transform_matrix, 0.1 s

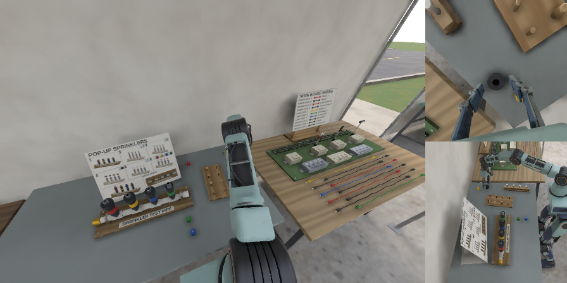R 641 -278 43, 1 0 -100, 42 91 1, 69. Base. Camera 1 106 755, 74 -27 -62, -34 -94 0
matrix: -0.907 0.420 0.011 0.641 0.420 0.907 0.005 -0.278 -0.008 0.009 -1.000 0.043; gripper: 0.069
base: 0.000 0.000 0.000

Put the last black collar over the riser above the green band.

matrix: -0.907 0.421 0.011 0.640 0.421 0.907 0.005 -0.277 -0.008 0.009 -1.000 0.029
